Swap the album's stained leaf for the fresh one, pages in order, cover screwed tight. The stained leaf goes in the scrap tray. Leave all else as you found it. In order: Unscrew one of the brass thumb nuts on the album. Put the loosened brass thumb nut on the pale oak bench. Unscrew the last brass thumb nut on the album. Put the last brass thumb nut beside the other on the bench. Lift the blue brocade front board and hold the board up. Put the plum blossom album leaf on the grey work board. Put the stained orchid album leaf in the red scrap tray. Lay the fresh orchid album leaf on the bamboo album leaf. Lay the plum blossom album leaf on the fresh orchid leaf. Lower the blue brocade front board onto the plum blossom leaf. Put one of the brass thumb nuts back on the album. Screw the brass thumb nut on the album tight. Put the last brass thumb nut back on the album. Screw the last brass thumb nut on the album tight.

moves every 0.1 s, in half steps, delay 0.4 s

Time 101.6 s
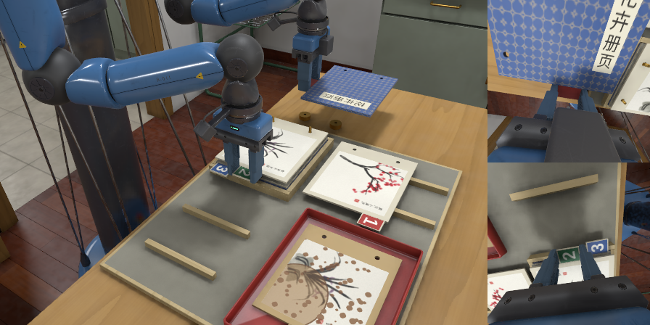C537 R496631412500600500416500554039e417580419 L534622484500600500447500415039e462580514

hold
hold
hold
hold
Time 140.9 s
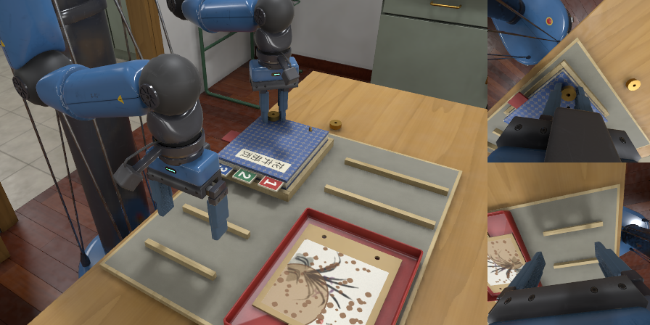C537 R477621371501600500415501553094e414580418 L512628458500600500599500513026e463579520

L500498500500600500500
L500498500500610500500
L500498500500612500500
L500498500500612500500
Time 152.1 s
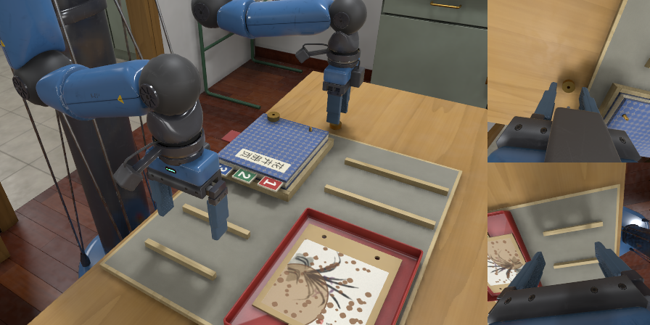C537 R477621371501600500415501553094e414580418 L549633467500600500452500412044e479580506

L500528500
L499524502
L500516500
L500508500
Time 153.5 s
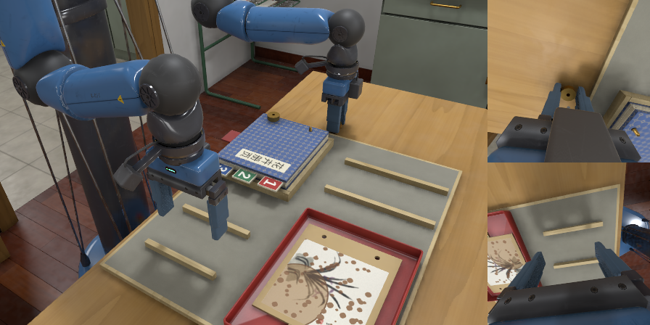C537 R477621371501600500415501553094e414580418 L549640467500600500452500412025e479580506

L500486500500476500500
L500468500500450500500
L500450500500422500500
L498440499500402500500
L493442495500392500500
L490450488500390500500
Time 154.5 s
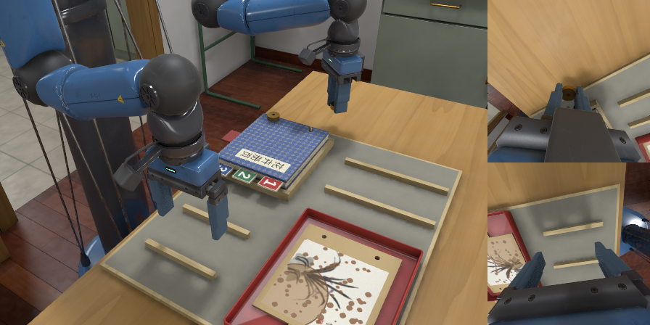C537 R477621371501600500415501553094e414580418 L548625466501600500545500411025e479580505

L462500454498398499500
L462500454498400499500
L463500456500404500500
L466502460500410500500
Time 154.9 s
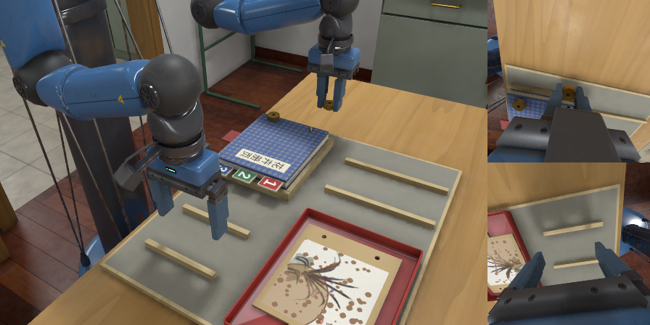C537 R477621371501600500415501553094e414580418 L541623457500600501595500468025e478580505

L476504472497434501500
L488510487497468501500
L495510496
hold
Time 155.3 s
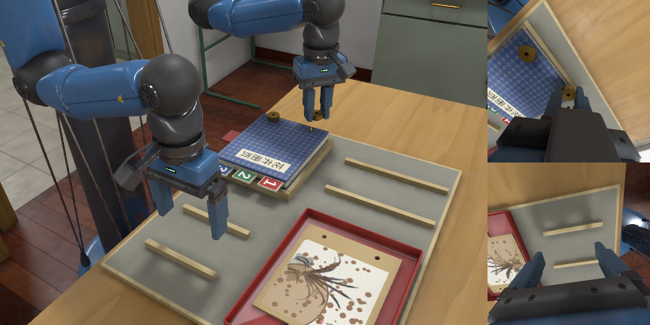C537 R477621371501600500415501553094e414580418 L533623448501600501592499539025e478580503

hold
hold
L500504500
L500508500
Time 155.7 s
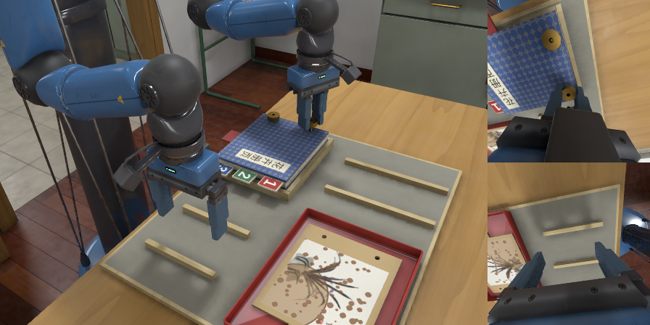C537 R477621372501600500415501553094e414580418 L531625446500600500586500552025e477580503

L499510502
L499508502
L500506500
hold
hold
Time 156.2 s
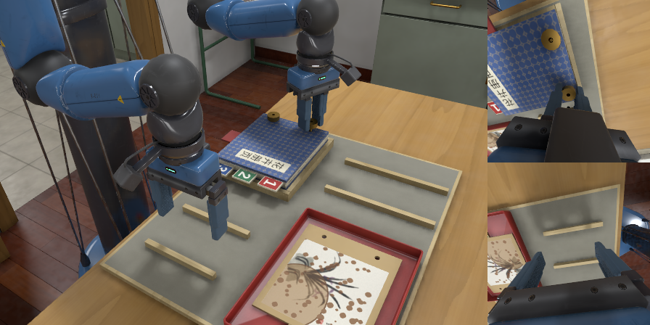C537 R477621371501600500415501553094e414580418 L531626446500600500586500551025e477580504

L500500500500550500500
L500500500500600500500
L500500500500616500500
L500500500500618500500
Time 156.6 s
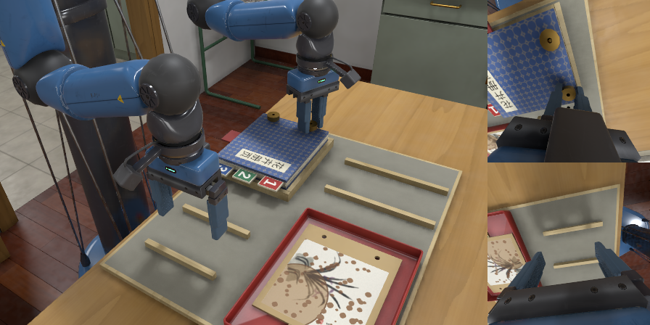C537 R477621372501600500415501553094e414580418 L531627446500600500586500551025e477580504

L500500500500618500500
L498500499500618500500
L498500499500618500500
L498500499500620500500
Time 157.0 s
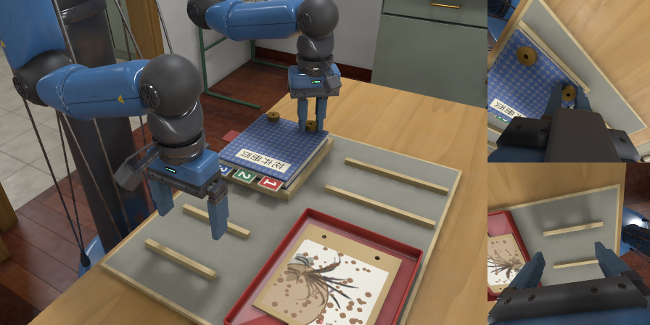C537 R477621371501600500415501553094e414580418 L531627446500600500599500484025e477580504

L498500499500620500500
L497500501500618500500
L497500501500618500500
L497500501500618500500
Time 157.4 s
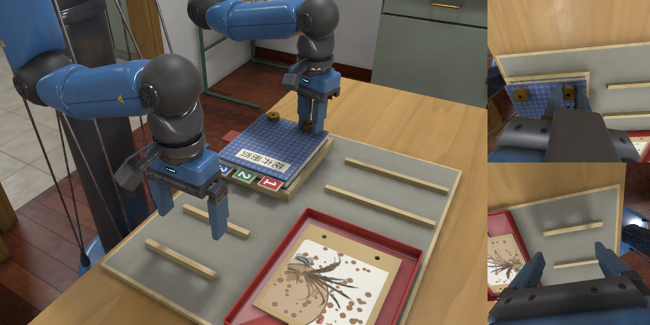C537 R477621371501600500415501553094e414580418 L531627446500600500549500413025e477580504

L497500501500618500500
L497500501500618500500
L499500502500620500500
L499500502500620500500
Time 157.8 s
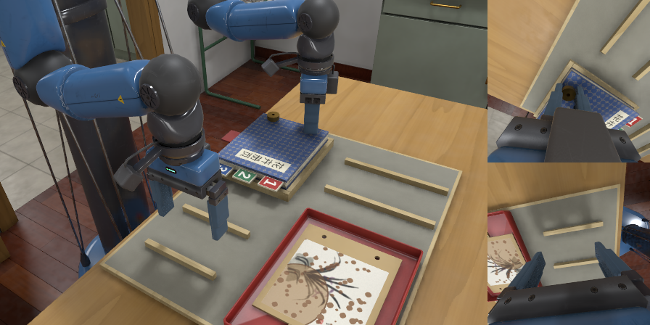C537 R477621371501600500415501553094e414580418 L531627446500600500463500407025e477580503

L499500502500618500500
L499500502500618500500
L499500502500618500500
L501500503500618500500
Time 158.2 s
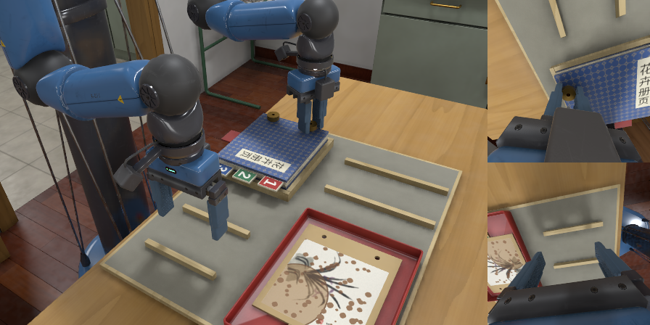C537 R477621371501600500415501553094e414580418 L531627446500600500404500471025e477580504

L501500503500618500500
L501500503500620500500
L502500501500620500500
L502500501500618500500
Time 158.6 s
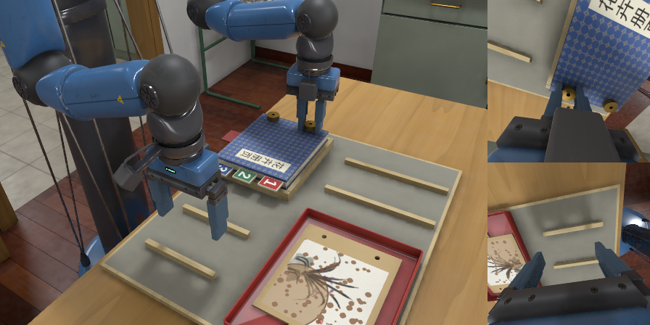C537 R477621371501600500415501553094e414580418 L531627446500600500418500557025e477580504

L502500501500618500500
L502500501500610500500
L502500501500570500500
hold
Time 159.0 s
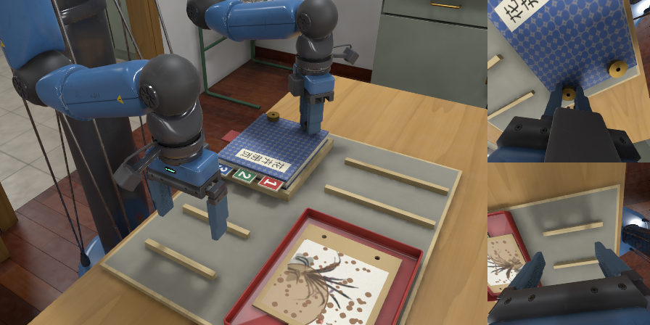C537 R477621371501600500415501553094e414580418 L531627446500600500493500600025e477580504

hold
hold
L501500498500500500512
hold
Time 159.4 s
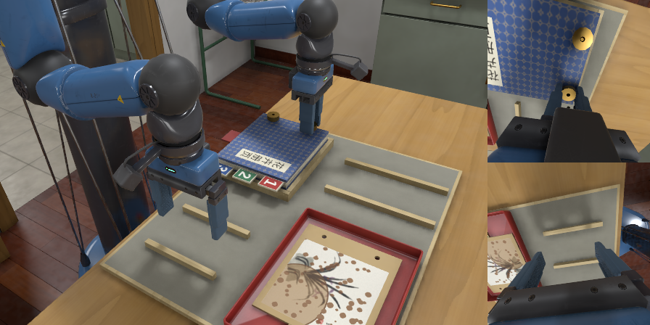C537 R477621371501600500415501553094e414580418 L531627446500600500554500584025e477580504

hold
hold
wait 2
L499498502500474500500
L499498502500430500500
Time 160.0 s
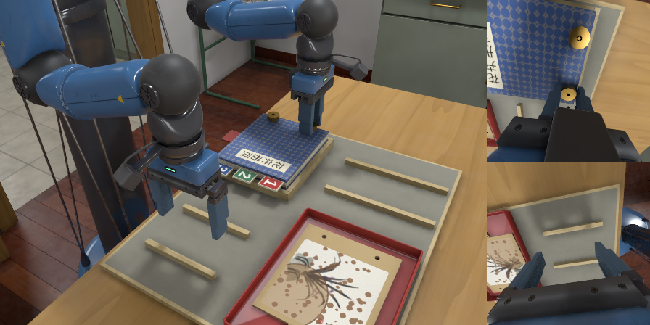C537 R477621372501600500415501553094e414580418 L531627446500600500555500584037e477580504

L500500500500400500500
L500500500500390500500
L500500500500388500500
L500500500500388500500
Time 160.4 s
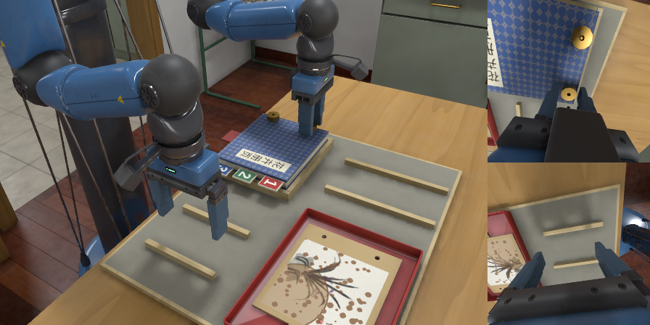C537 R477621371501600500415501553094e414580418 L531627446500600500541500591037e477580504

L500500500500388500500
L500498500500388500500
L500498500500388500500
L500500500500388500500
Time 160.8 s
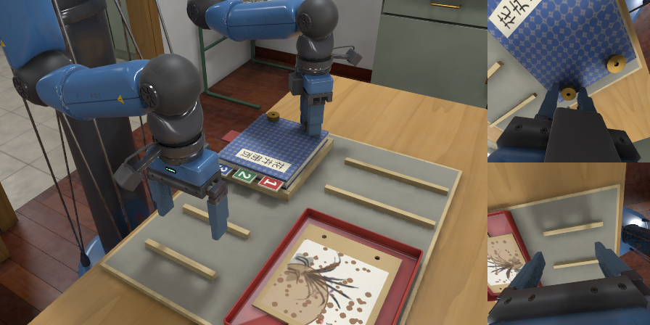C537 R477621371501600500415501553094e414580418 L531627446500600500461500592037e477580504

L500500500500388500500
L500500500500390500500
L500500500500390500500
L500500500500388500500
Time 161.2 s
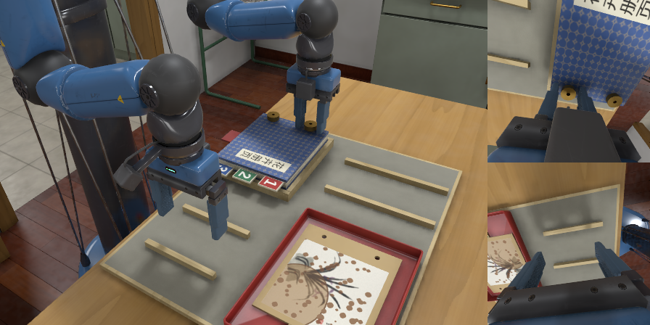C537 R477621371501600500415501553094e414580418 L531627446500600500405500531037e477580504

L500498500500388500500
L499498502500388500500
L499500502500388500500
L500500500500388500500
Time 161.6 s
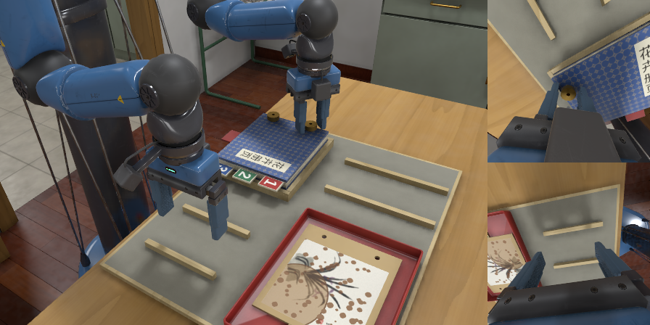C537 R477621371501600500415501553094e414580418 L531627446500600500413500450037e477580504

L500500500498388499500
L500500500498388499500
L500500500500388500500
L500498500500390500500
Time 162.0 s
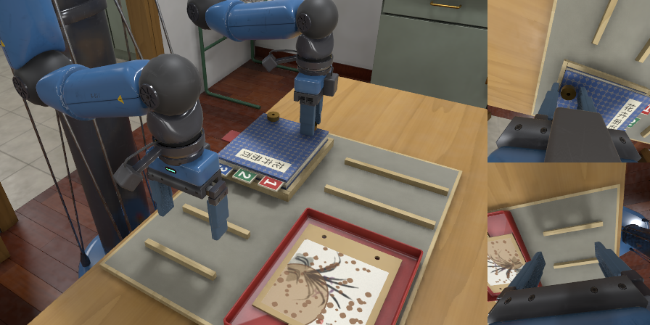C537 R477621371501600500415501553094e414580418 L531627446500600501480501402037e477580504

L500500500500390500500
L500500500500388500500
L500500500498388499500
L498498499498388499500
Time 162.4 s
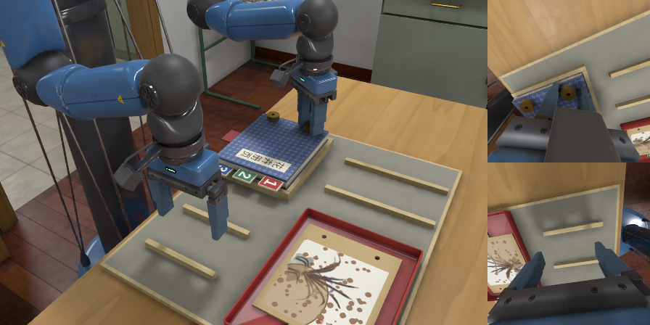C537 R477621371501600500415501553094e414580418 L531627446500600500560500420037e477580504

L497500501500414500482
L500500500500458500500
hold
hold
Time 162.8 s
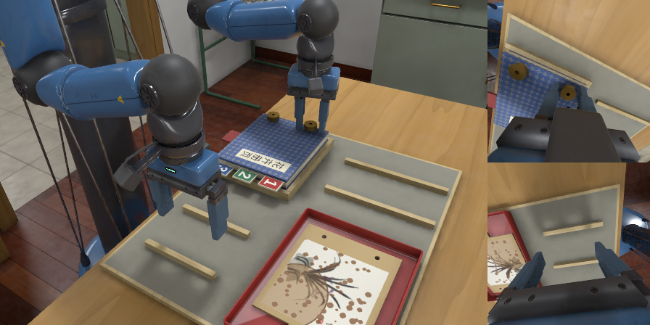C537 R477621371501600500415501553094e414580418 L531627446500600500600500492037e477580504

hold
hold
L500500500500526500500
L500500500500570500493
